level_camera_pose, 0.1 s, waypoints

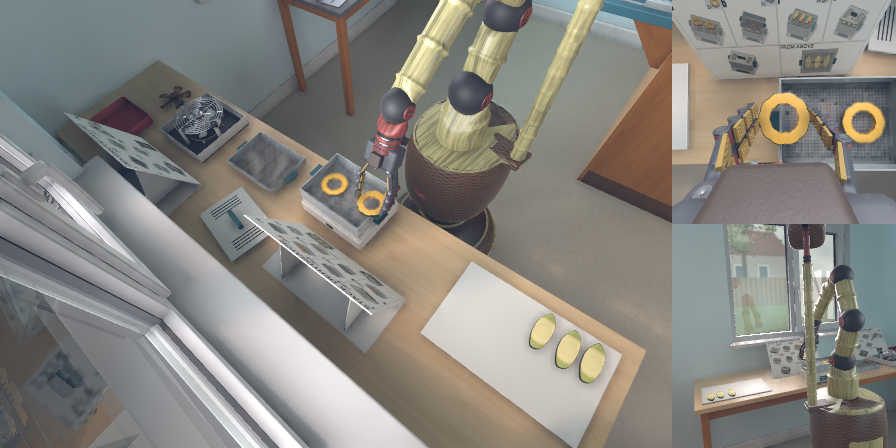R 3 864 576, -26 91 -33, -77 1 64, 83. Base. Camera 1780, -10 86 50, 99 11 0
R501716394474591467423501564083 B500500500

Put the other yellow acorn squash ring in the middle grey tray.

R493718405472591469426499567081 B500499500
